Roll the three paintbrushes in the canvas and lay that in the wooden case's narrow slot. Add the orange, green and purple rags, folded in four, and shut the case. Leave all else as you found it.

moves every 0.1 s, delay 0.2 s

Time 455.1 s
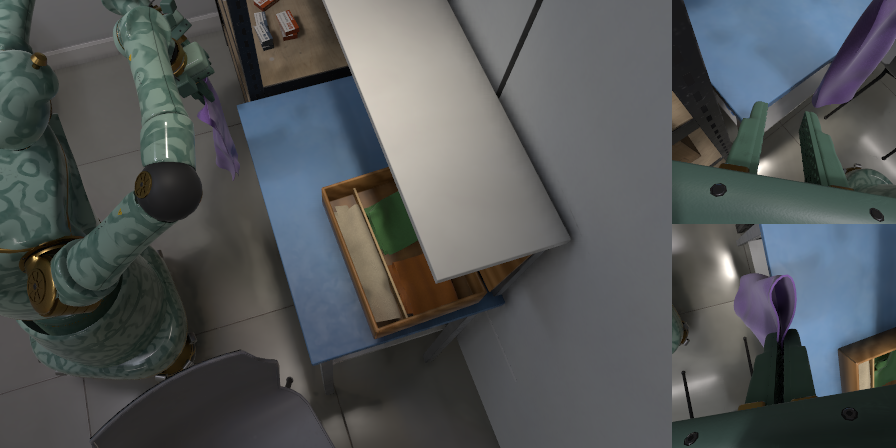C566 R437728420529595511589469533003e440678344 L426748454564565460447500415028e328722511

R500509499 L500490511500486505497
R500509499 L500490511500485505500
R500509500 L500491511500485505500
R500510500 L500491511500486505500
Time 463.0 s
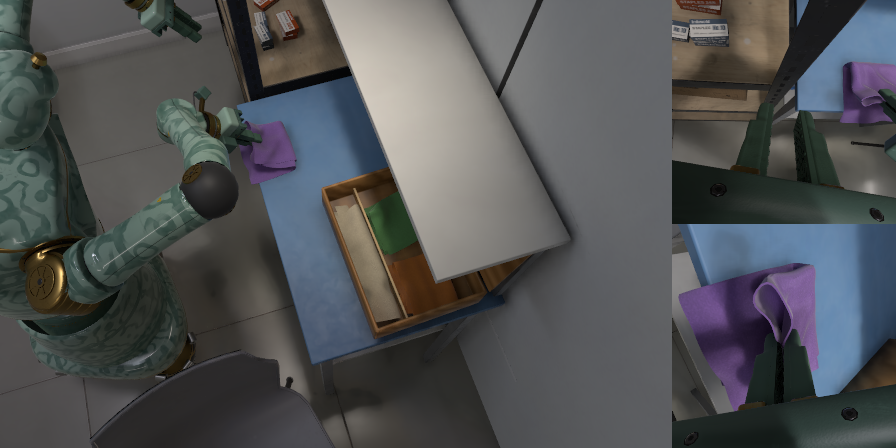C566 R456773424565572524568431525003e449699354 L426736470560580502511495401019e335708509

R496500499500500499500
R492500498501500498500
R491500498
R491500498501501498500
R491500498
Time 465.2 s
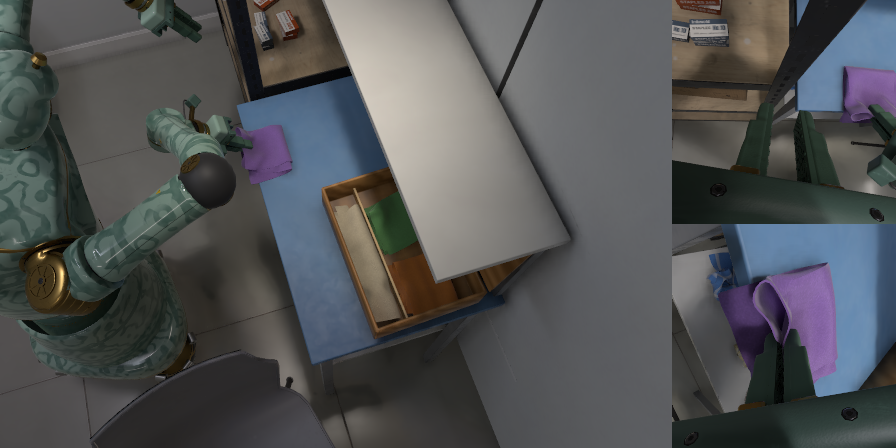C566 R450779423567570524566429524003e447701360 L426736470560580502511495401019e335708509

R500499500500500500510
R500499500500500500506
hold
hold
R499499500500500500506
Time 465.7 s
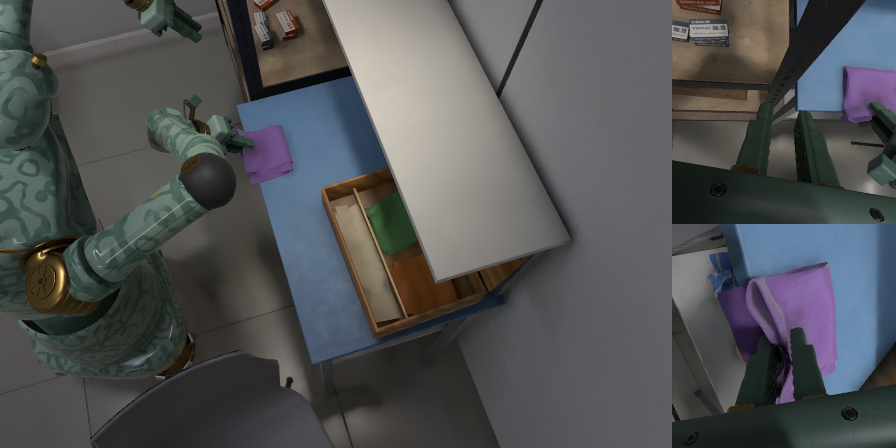C566 R450779423566571524566429524008e447701360 L426736470560580502511495401019e335708509

hold
hold
R500499499
R499499499
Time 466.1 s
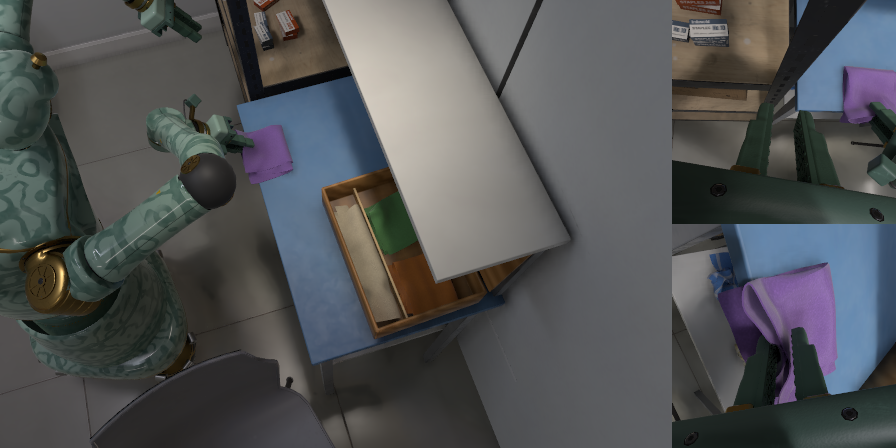C566 R450779423566571524566429524014e447701360 L426736470560580502511495401019e335708509

R495498497
R490498496
R487497495
R486497495500500500503
R487497495
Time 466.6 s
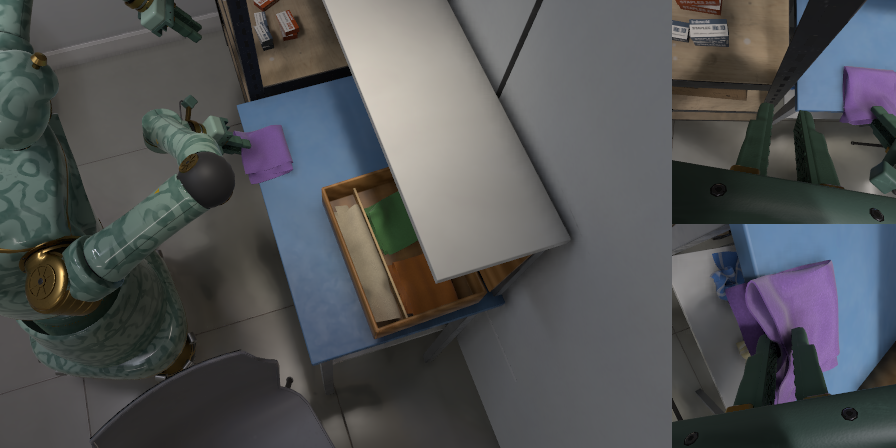C566 R448778422566571524566429524014e447700360 L426736470560580502511495401019e335708509

R487498495
R487498495
R488498495
R493498497
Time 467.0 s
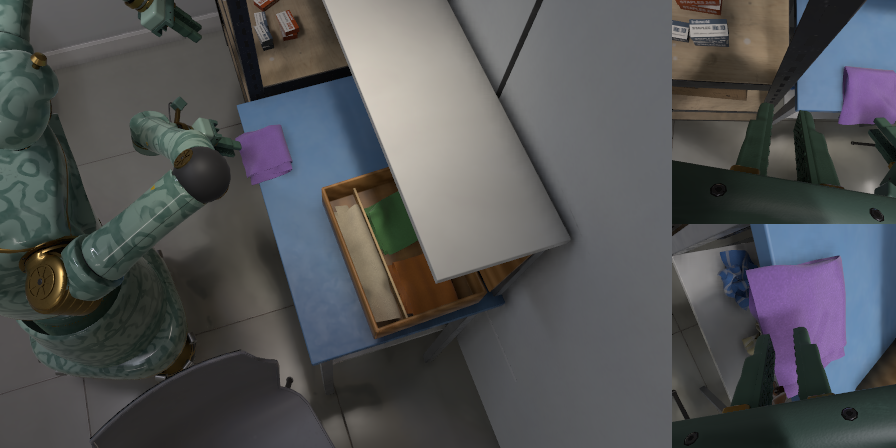C566 R442777420566571524566429524017e445699361 L426736470560580502511495401019e335708509

R497499499
hold
hold
hold
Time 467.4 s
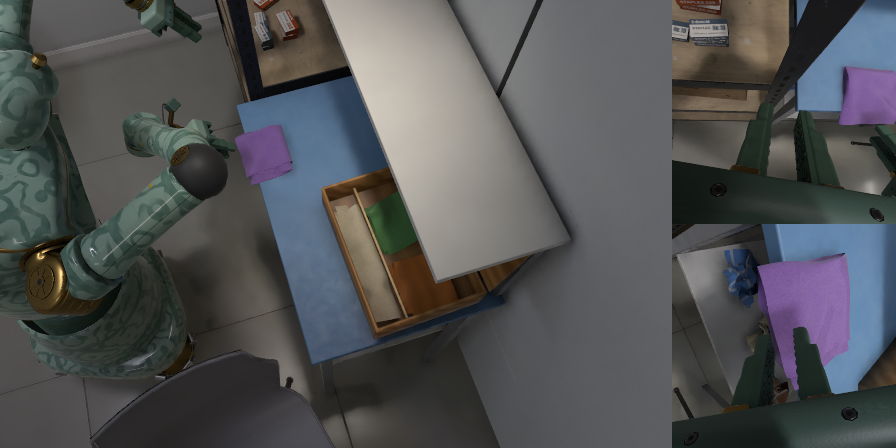C566 R440777419566571524566429524017e444698363 L426736470560580502511495401019e335708509

hold
hold
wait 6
R502500500500500500516
R505501500500500501531
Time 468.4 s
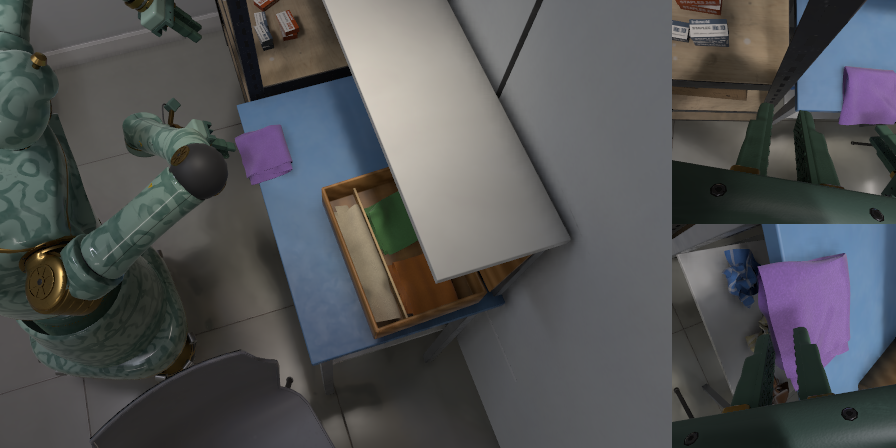C566 R440777419566571524566429524017e444698363 L426736470560580502511495401019e335708509

R506501500500501501500
R506501500500501500516
R506501500500501500500
R507501500500501501516
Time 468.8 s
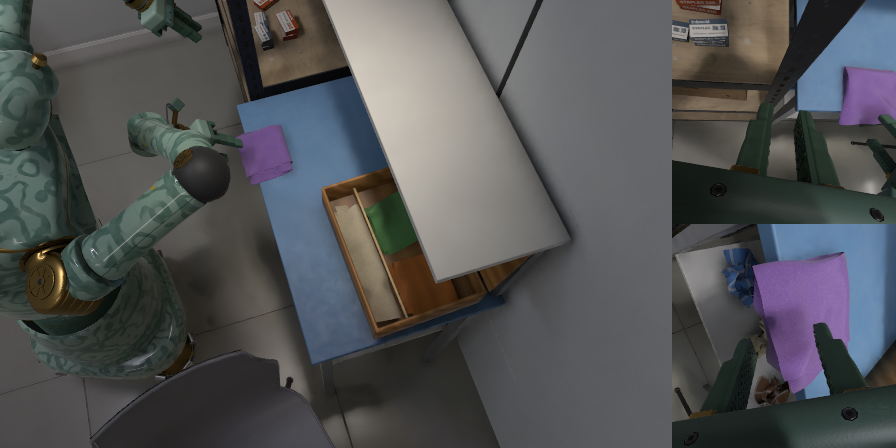C566 R442777420566571524567430524062e445698362 L426736470560580502511495401019e335708509

R507501500
R507502501499500500505
R510506503
R514510504500500500505
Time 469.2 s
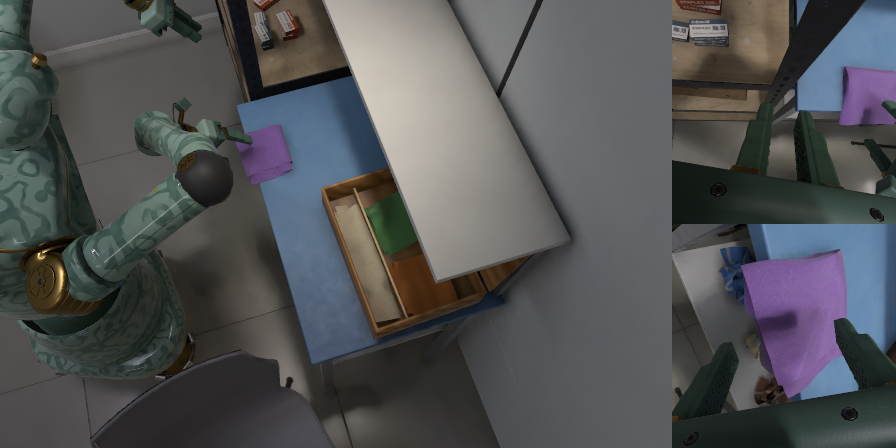C566 R445778420566572523568431523085e446699360 L426736470560580502511495401019e335708509

R517513505
R518513505500500500505
R518513505
R516511505
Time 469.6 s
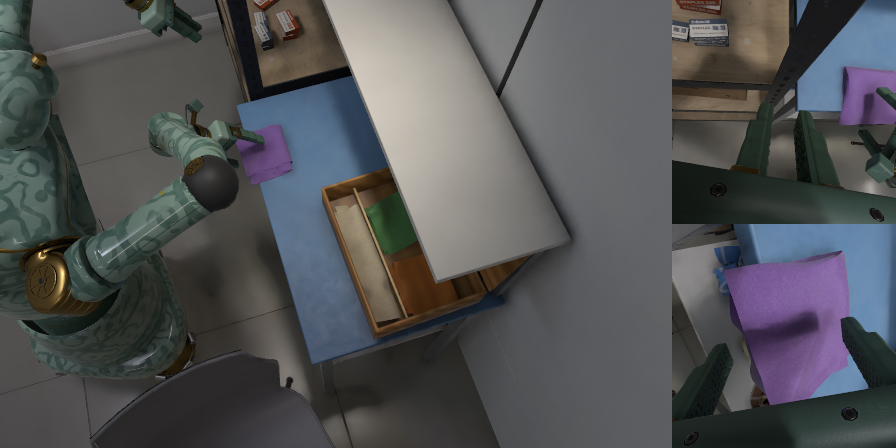C566 R451783422566572523568431524095e448703360 L426736470560580502511495401019e335708509

R510502503
R504492501
R500486500
R499487500
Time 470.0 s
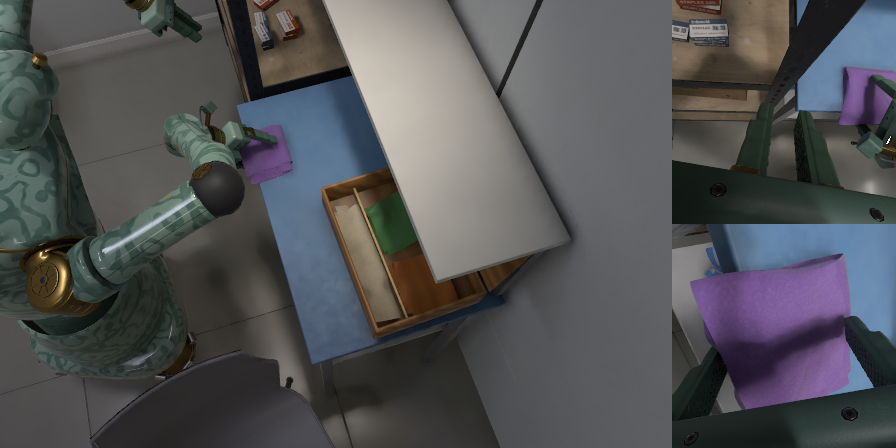C566 R457785423566572522568431524095e450707359 L426736470560580502511495401019e335708509

R500487500
R501487500
R501486500
R500487500
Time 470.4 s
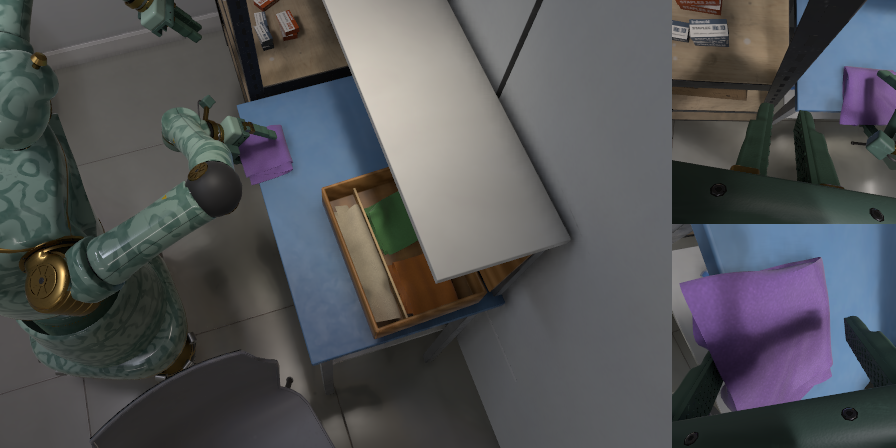C566 R457780423566572523568431524095e450703357 L426736470560580502511495401019e335708509

R500492500
hold
hold
hold
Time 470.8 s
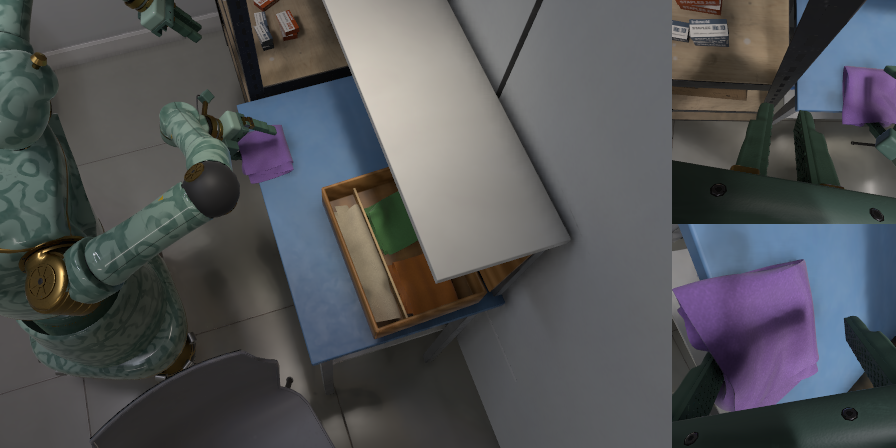C566 R457776423566572523568431524095e449700356 L426736470560580502511495401019e335708509

R497501499500500500486
R496503498500500500473
R495503498
R495503498500500500486
R495504498
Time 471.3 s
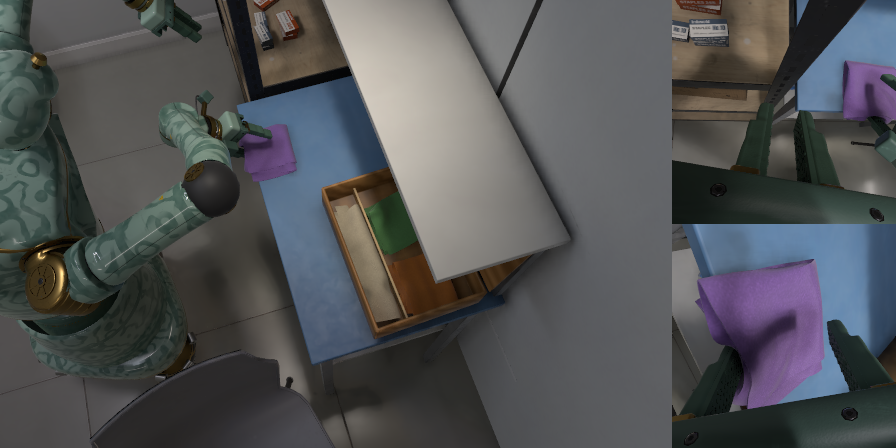C566 R456777423565572523568431524068e449701356 L426736470560580502511495401019e335708509

R495504498500500500487
R495504498
R495503498500500500486
R496503498
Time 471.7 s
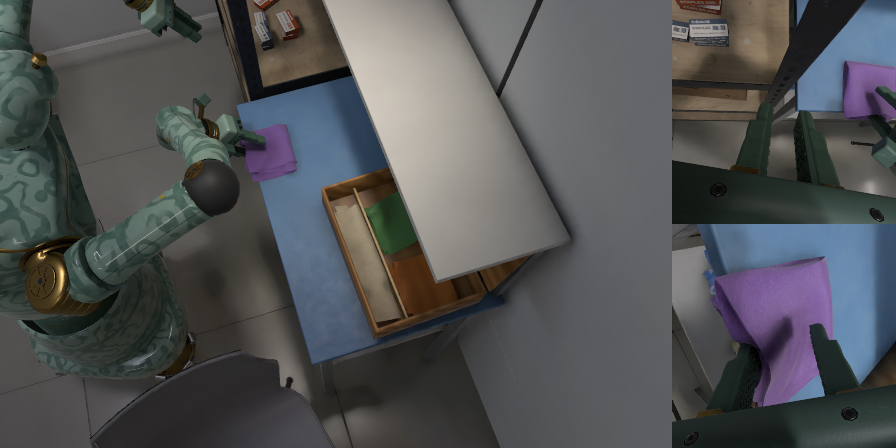C566 R455779423565572523568431524041e449701357 L426736470560580502511495401019e335708509

R496503498500500500486
R495504498
R495504498500500500493
R495503498500500500493
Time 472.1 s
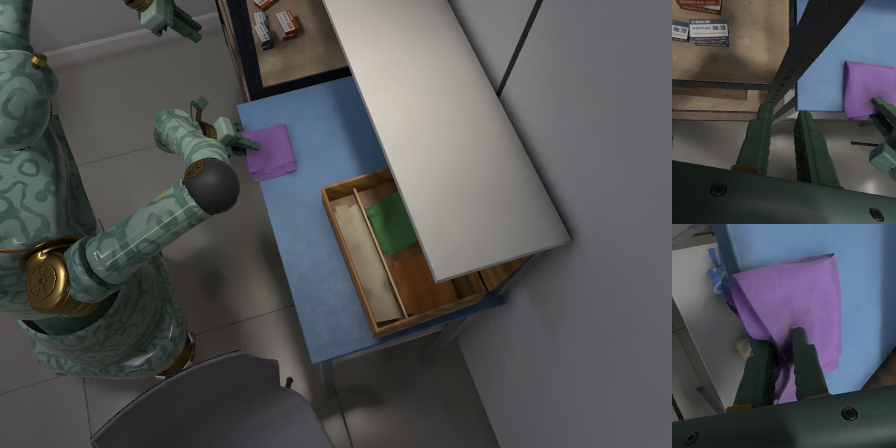C566 R453780422565572522568431524013e449702358 L426736470560580502511495401019e335708509

R495503498
hold
hold
R500500500500500500490
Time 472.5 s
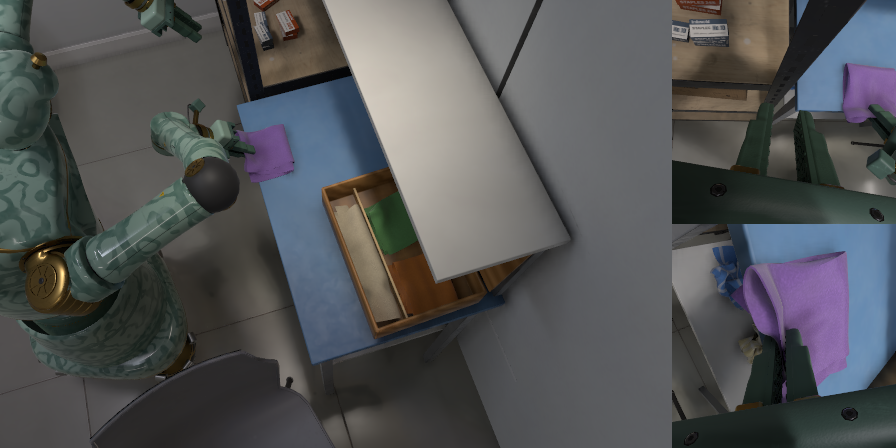C566 R451782421565572523568431524006e448703359 L426736470560580502511495401019e335708509

hold
hold
hold
hold
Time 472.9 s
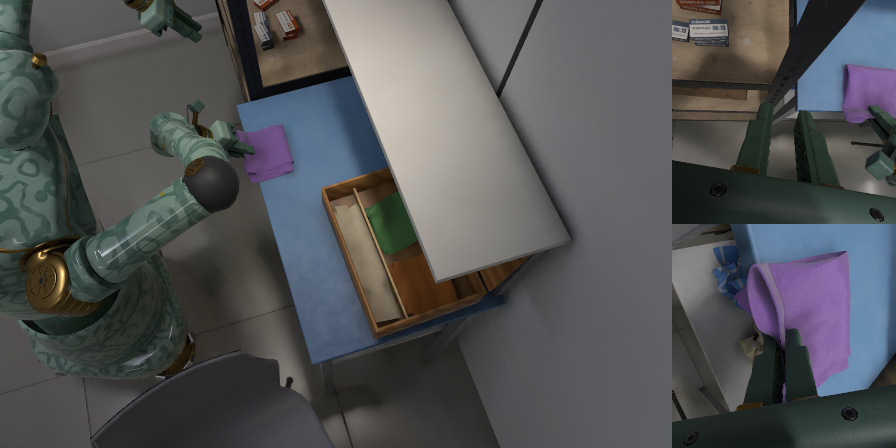C566 R451782421566572523568431524005e448703359 L426736470560580502511495401019e335708509

R501491500
R503482500501500499500
R504478500
R504478500500499498500
R504478500
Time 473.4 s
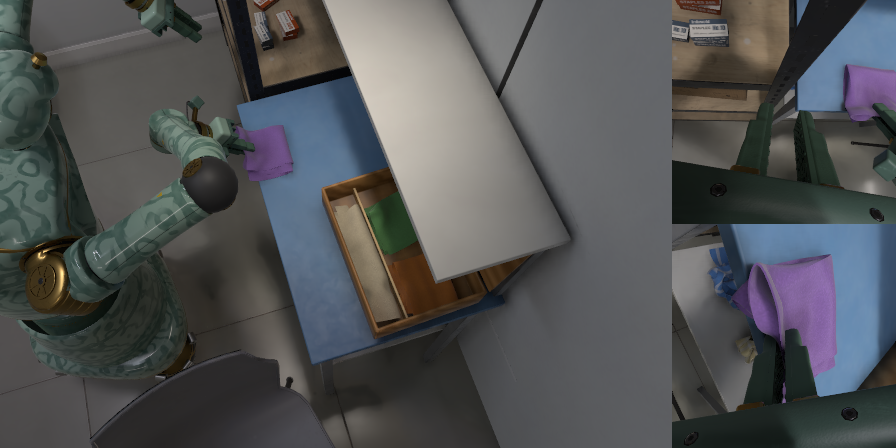C566 R452778421566572523568430523005e448701358 L426736470560580502511495401019e335708509

R504478500501499499500
R504479500501499499500
R505478499501499498500
R507478496501500498500
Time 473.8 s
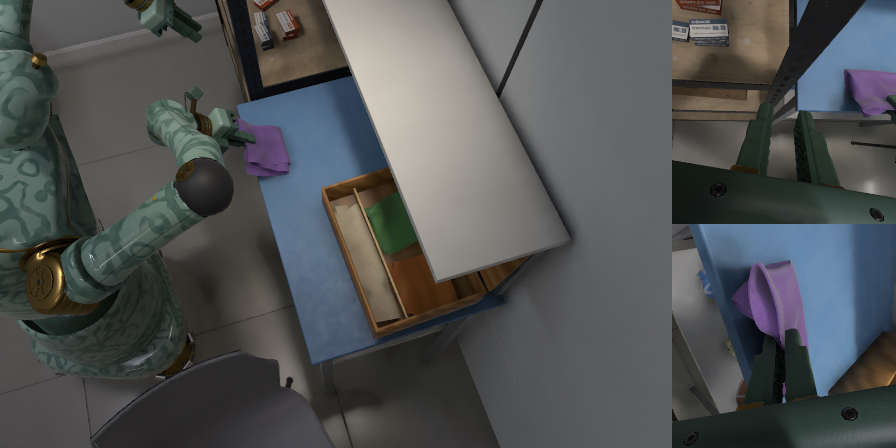C566 R453769421567570524566429524005e448695354 L426736470560580502511495401019e335708509

R510479491501500498500
R512479489501500497500
R513478489
R512478489500501497500
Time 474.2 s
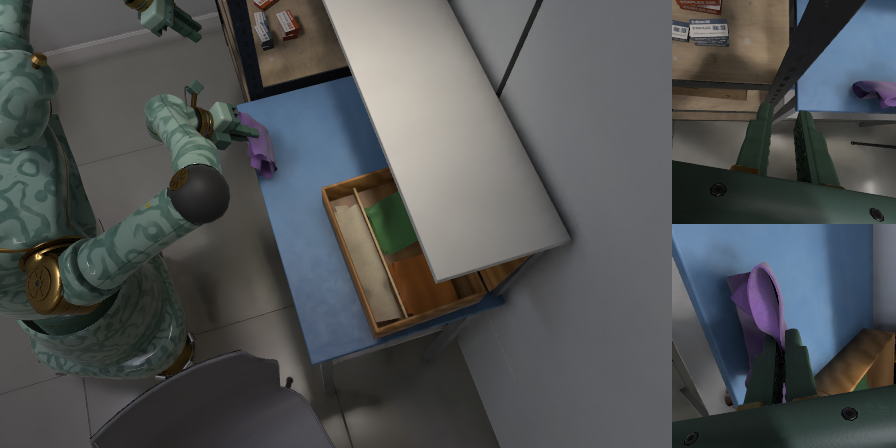C566 R457760419568568526564427523005e447691348 L426736470560580502511495401019e335708509

R512478489501501497500
R512479488501500497500
R512480489
R507487493
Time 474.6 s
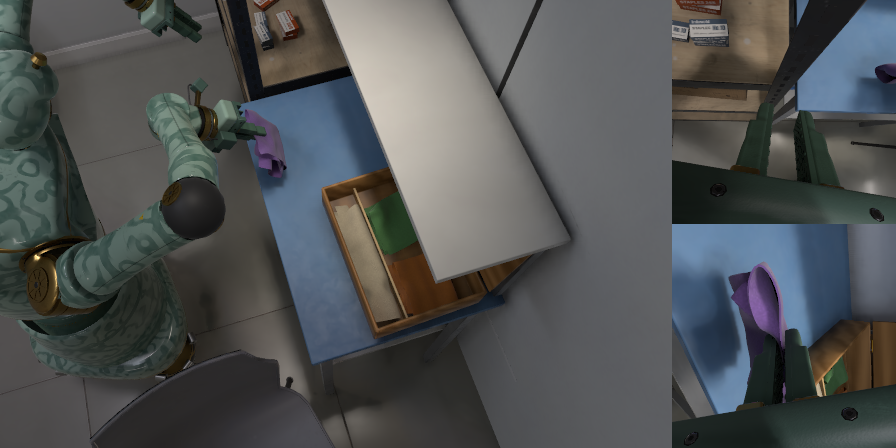C566 R462751415571565526562424522005e447686340 L426736470560580502511495401019e335708509

R502495498
R500499500500500499500
hold
hold
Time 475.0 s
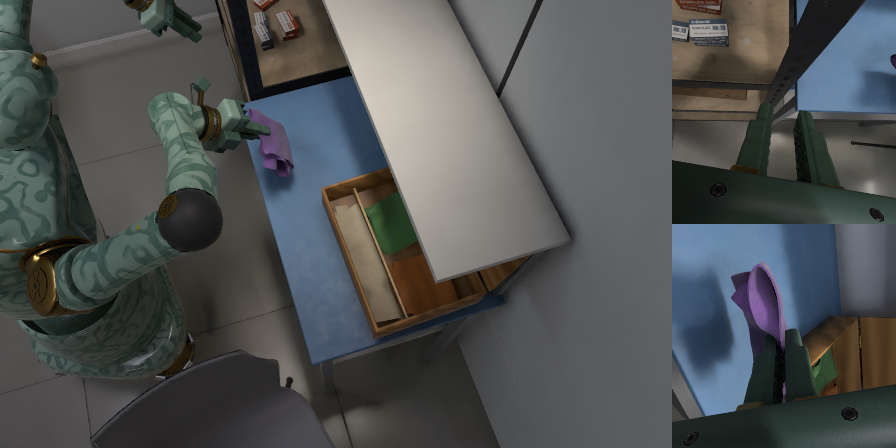C566 R464747412571565526561424522005e447684335 L426736470560580502511495401019e335708509

hold
hold
hold
hold
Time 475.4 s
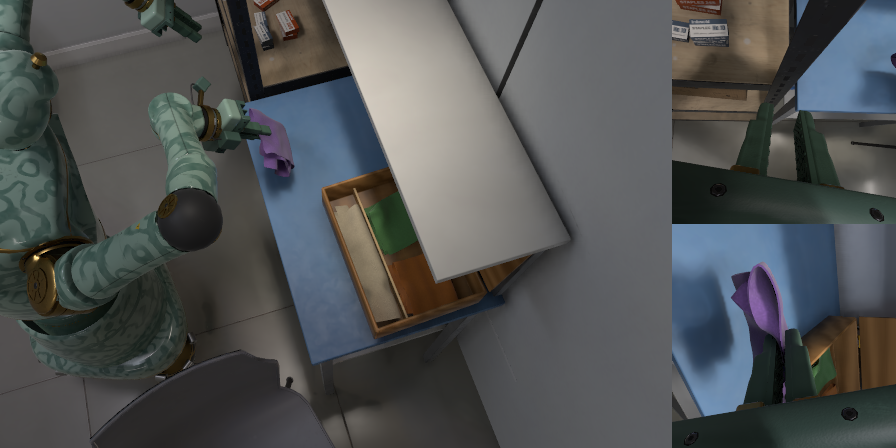C566 R465747412572564526560424522005e447684335 L426736470560580502511495401019e335708509

hold
hold
hold
hold
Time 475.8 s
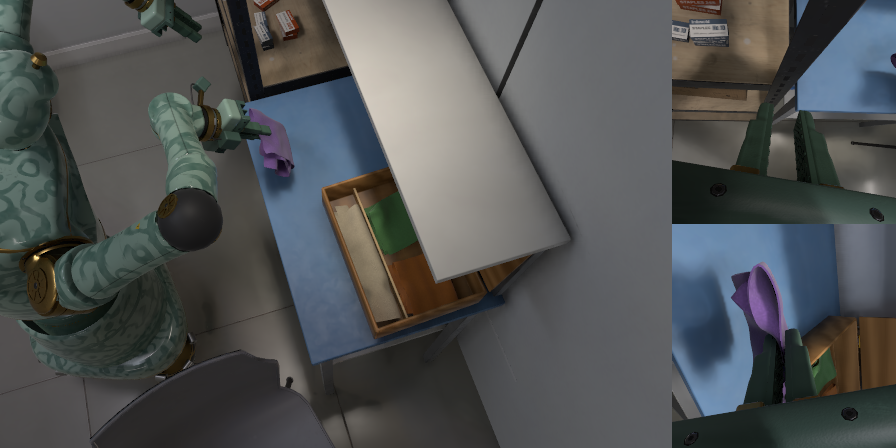C566 R465747412572565526560424522005e447684335 L426736470560580502511495401019e335708509

hold
hold
hold
hold
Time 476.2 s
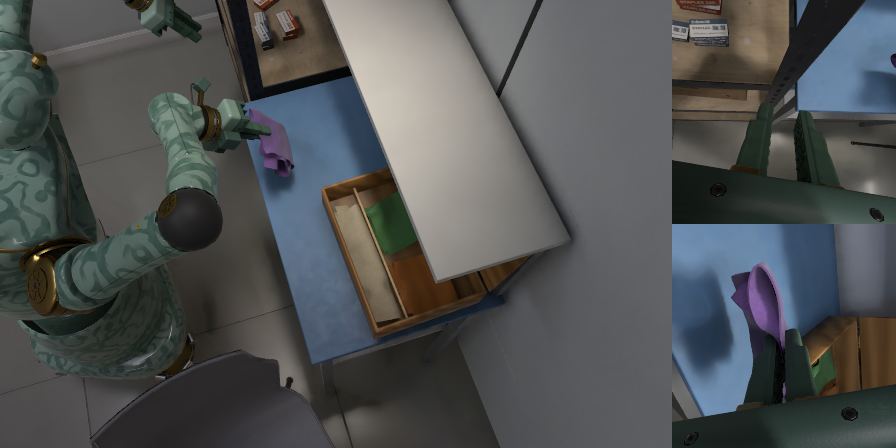C566 R465747412572565526560424522005e447684335 L426736470560580502511495401019e335708509

R511494489501500499500
R522488479501500497500
R527485473501500497500
R527486473501500497500
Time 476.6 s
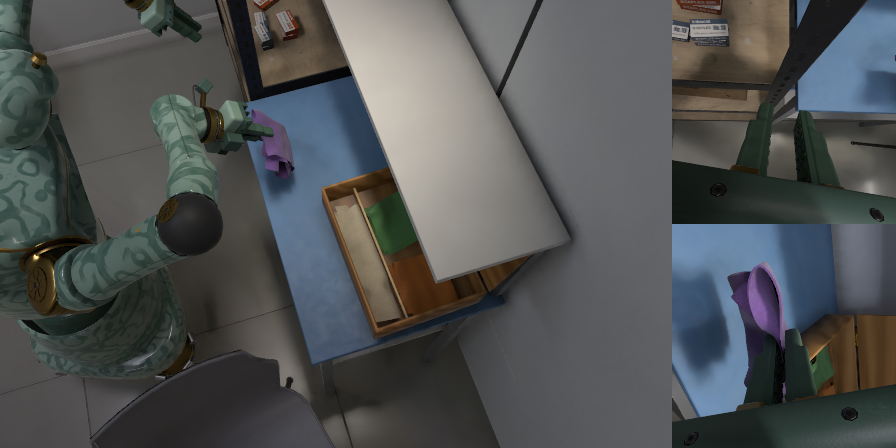C566 R467746410572564527560423522005e447684333 L426736470560580502511495401019e335708509

R527486474501501497500
R528486473501501496500
R527486474501500496500
R528486473501500497500
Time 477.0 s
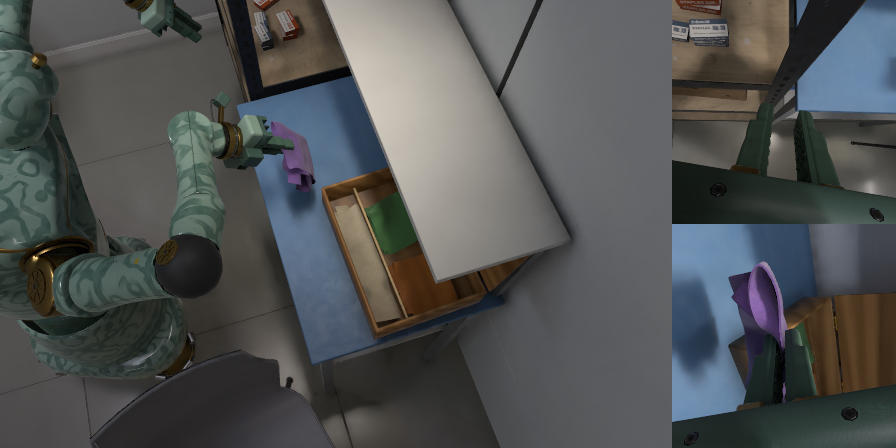C566 R479740399575560527557420521005e448685317 L426736470560580502511495401019e335708509

R532491472501500498500
R537496469501500498500e502523465
R540500468
R540500467501501498500
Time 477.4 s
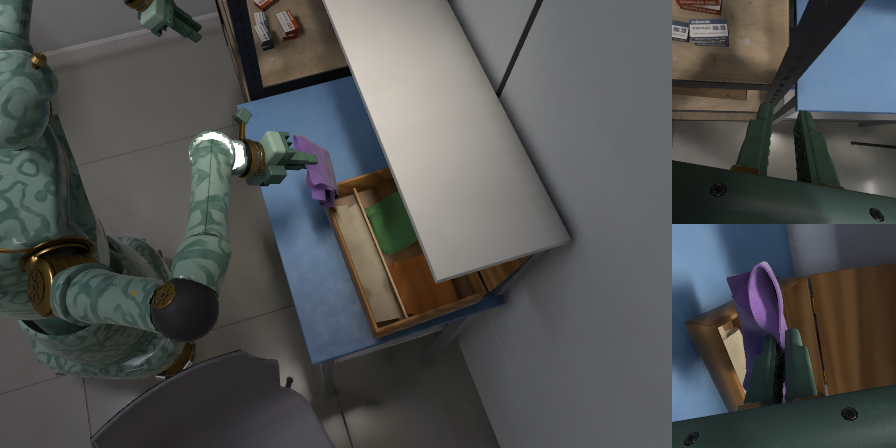C566 R491736387577557529554418520005e447689303 L426736470560580502511495401019e335708509

R540500467
R540499468500500498500
R540499468500500498500
R539499468501500498500
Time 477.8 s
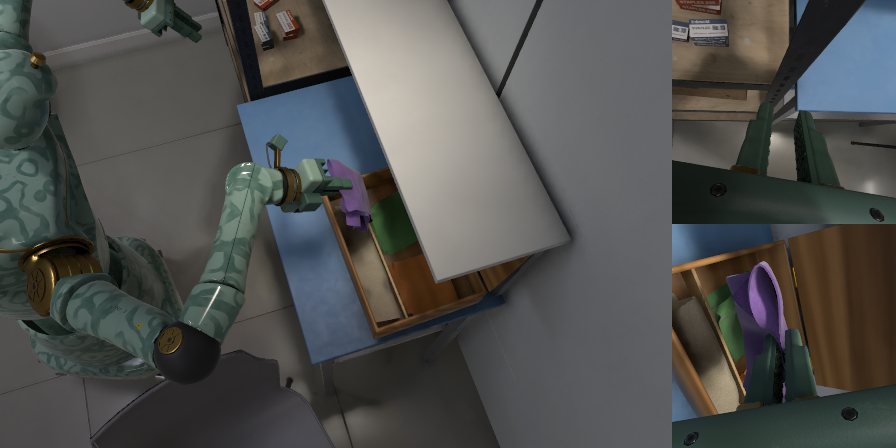C566 R508736373578556529553417519004e446698290 L426736470560580502511495401019e335708509

R539499468501500498500
R538500470e497508491
R531502483
R522504497
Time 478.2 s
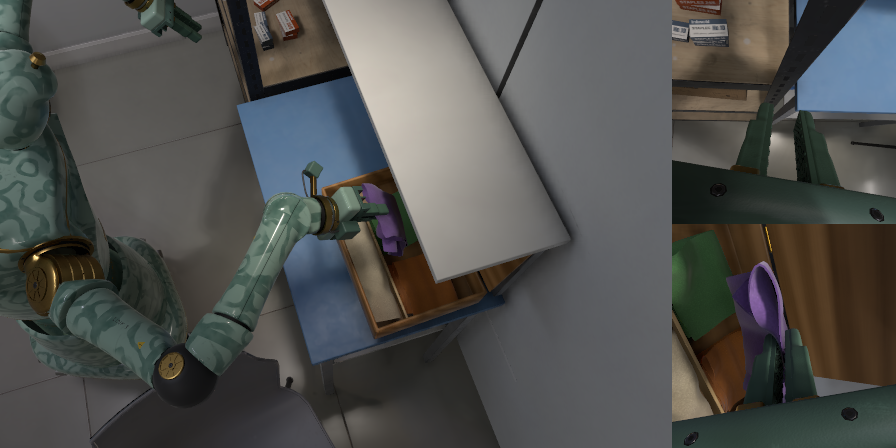C566 R525736360579554529551416519004e445705282 L426736470560580502511495401019e335708509

R516506506499500501500
R516507506
R516506506500500501500
R517507505500500501500
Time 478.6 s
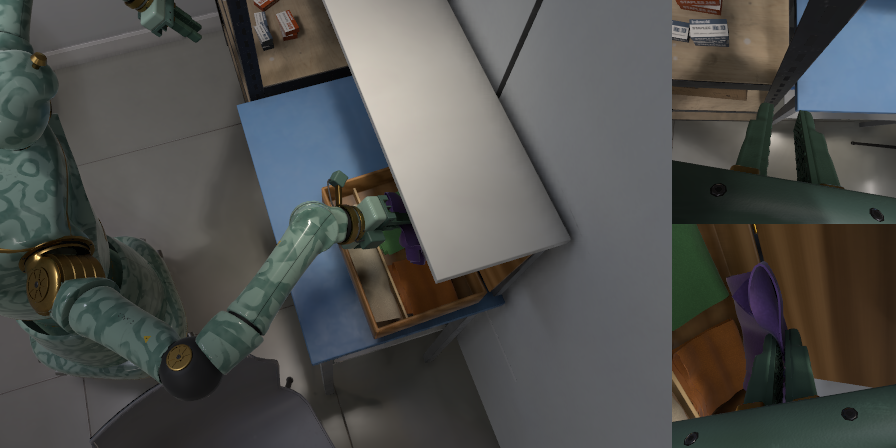C566 R534738359578555529552417519004e447706285 L426736470560580502511495401019e335708509

R517506505499500501500
R515506506499500501500
R509504504
R503500501
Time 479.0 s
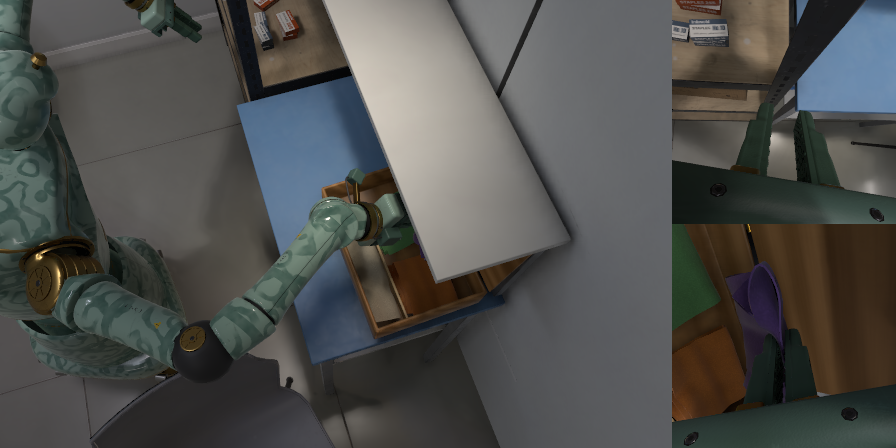C566 R542741361577557528553418520004e450706291 L426736470560580502511495401019e335708509

hold
hold
hold
hold
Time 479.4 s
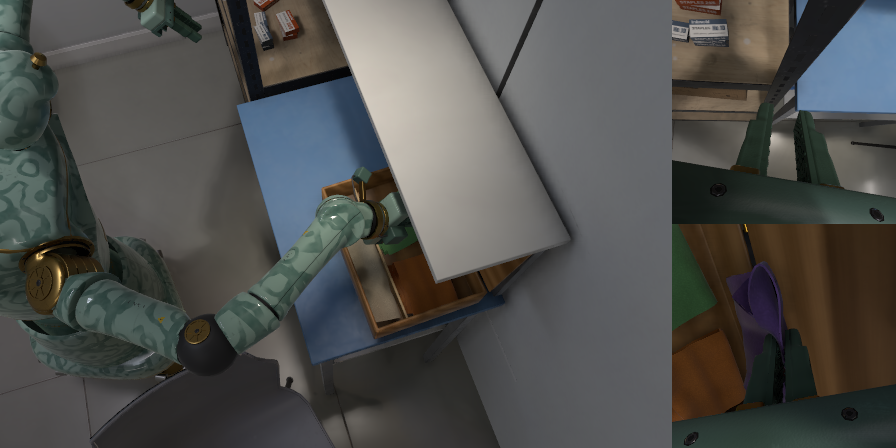C566 R544742361577557528554418520004e452707294 L426736470560580502511495401019e335708509

hold
hold
hold
hold
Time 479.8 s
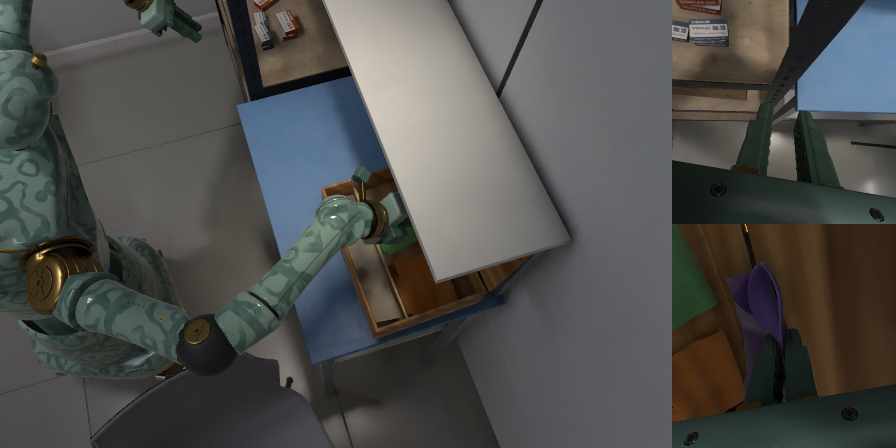C566 R544742361577557528554418520004e452707294 L426736470560580502511495401019e335708509

hold
hold
hold
hold
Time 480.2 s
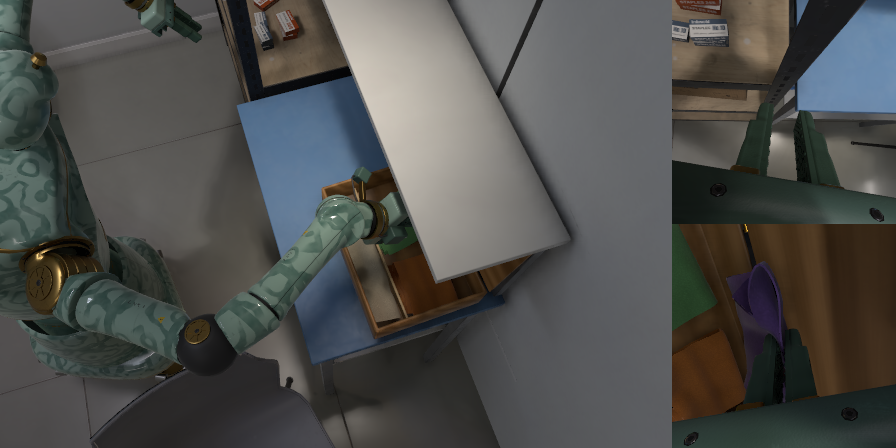C566 R544742361577557528554418520004e452707294 L426736470560580502511495401019e335708509

hold
R501505500499500503500
R503510501498500505500
R504513502498500506500
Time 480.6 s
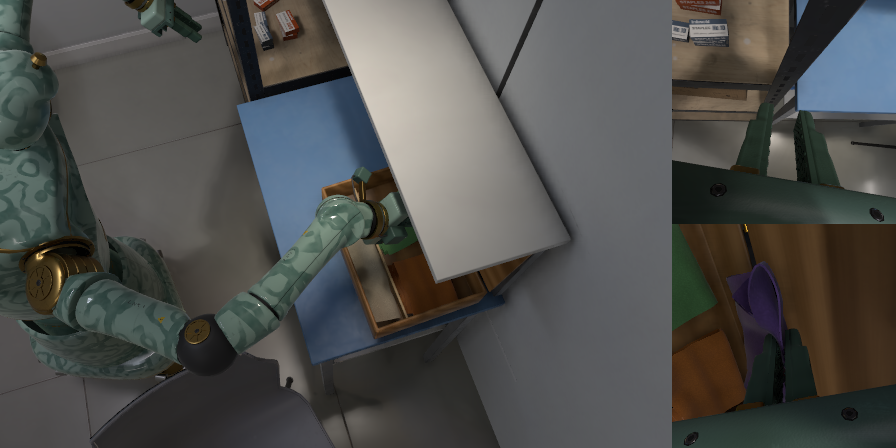C566 R544742361577557528554418520004e452707294 L426736470560580502511495401019e335708509

R504513502498500506500
R504513502498500506500
R504512502497500506500
R504512502497500506500
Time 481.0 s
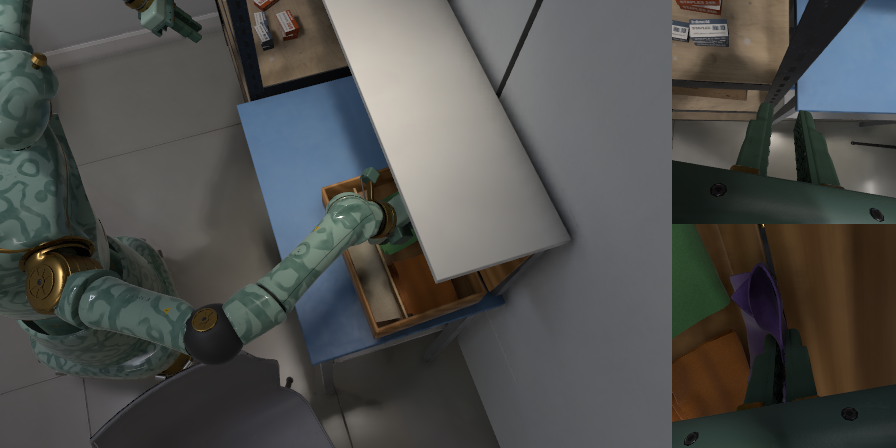C566 R546748362571565526561424522005e454707298 L426736470560580502511495401019e335708509

R503512502498500506500
R501511501498500506500
R499511500498500506500
R498510499498500506500
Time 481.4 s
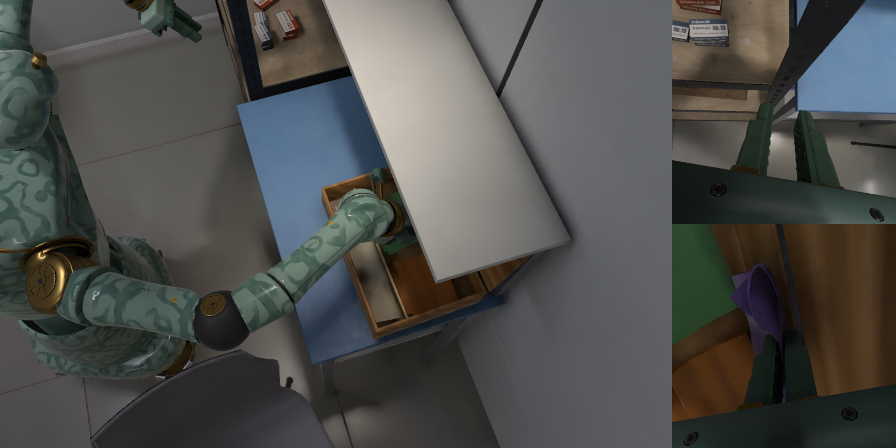C566 R547754363565572524568431525005e456709303 L426736470560580502511495401019e335708509

R498510499497500506500
R498510499497500506500
R498509500498500505500
R499505500499500503500
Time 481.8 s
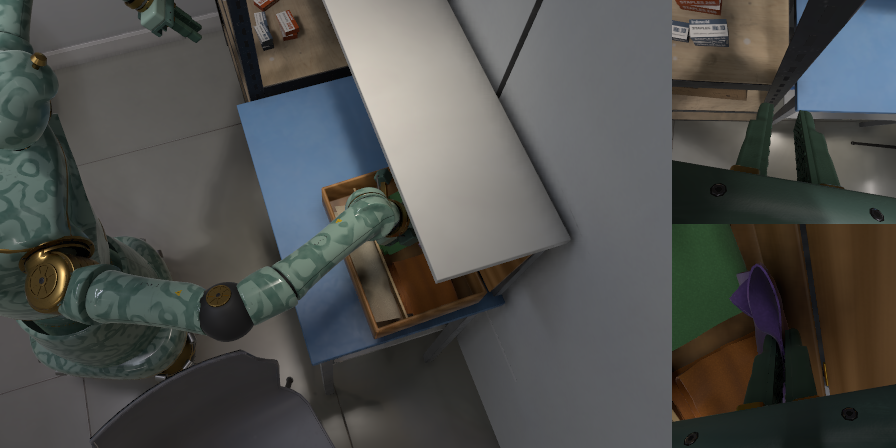C566 R547758363558578521573438527005e457710307 L426736470560580502511495401019e335708509

hold
hold
R499499499
hold
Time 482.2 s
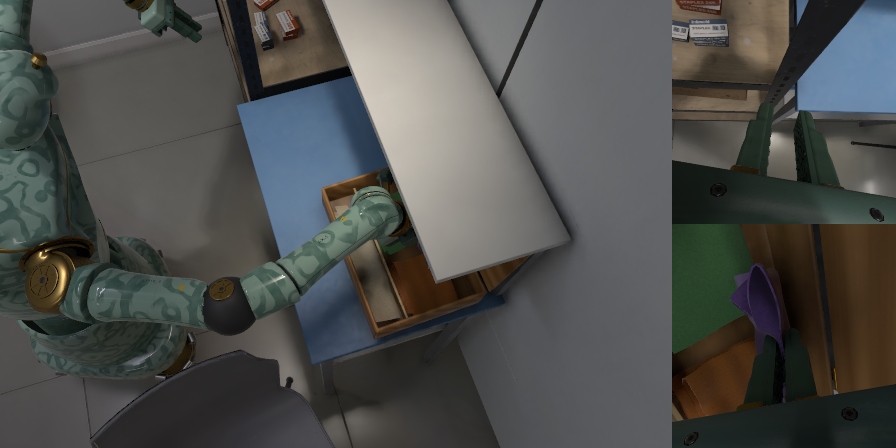C566 R547760363555581520576441528005e458711310 L426736470560580502511495401019e335708509

R498500499500500501500
R495503498499500503500
R491507497498500505500
R488508496497500506500
R487509496497500506500
R488509496498500506500
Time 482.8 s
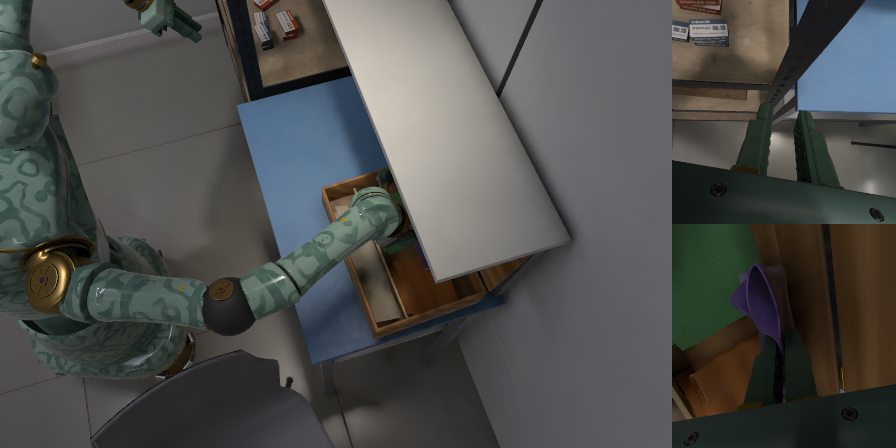C566 R545762362553583519578444529005e458711309 L426736470560580502511495401019e335708509

R488509496498500506500
R489508496498500506500
R490508497498500504500
R491509497499500504500
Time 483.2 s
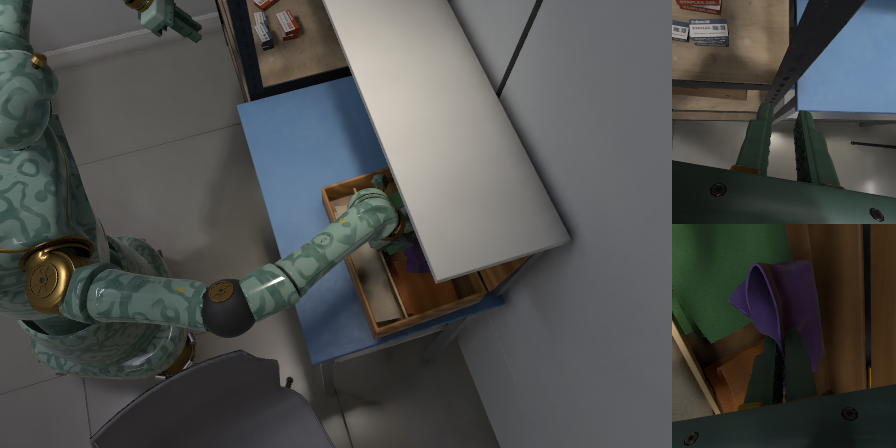C566 R540766361545588516582452530005e458711309 L426736470560580502511495401019e335708509

R491509497499500503500e499498498
R494505498499500502500
hold
hold
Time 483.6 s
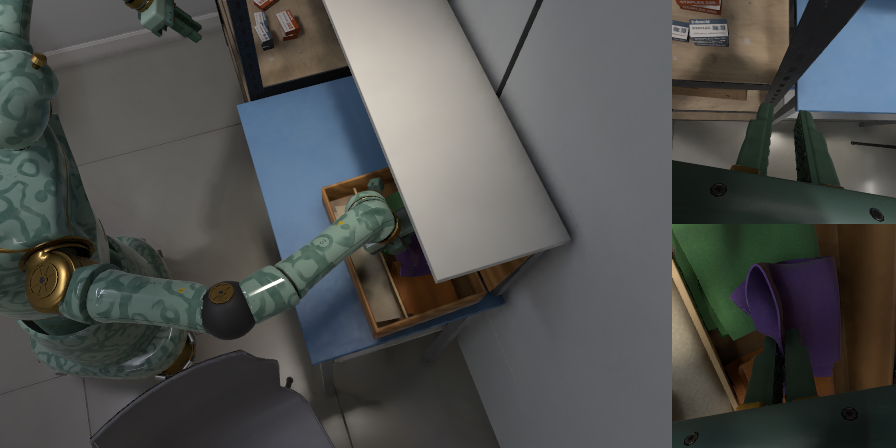C566 R537770360540590515585457531005e458711308 L426736470560580502511495401019e335708509

hold
hold
R500503500500500501500
R500507500500500502500
R499510500499500502500
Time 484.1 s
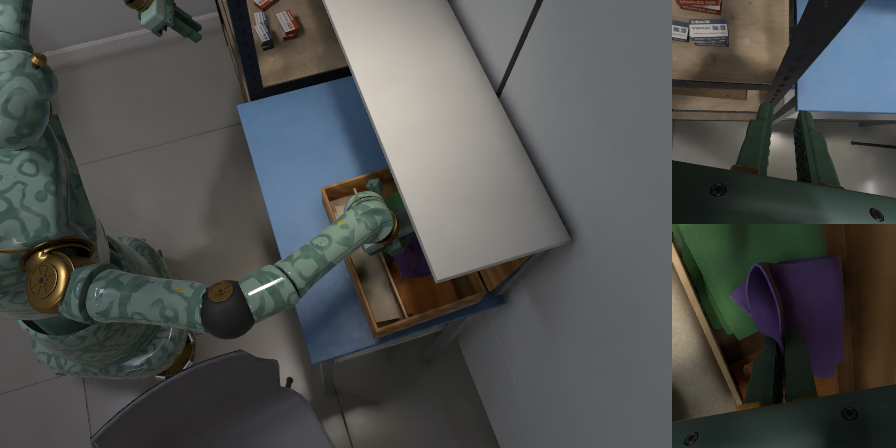C566 R536770359540591514585458531005e457710308 L426736470560580502511495401019e335708509

R499509499499500502500
R499505499
hold
hold
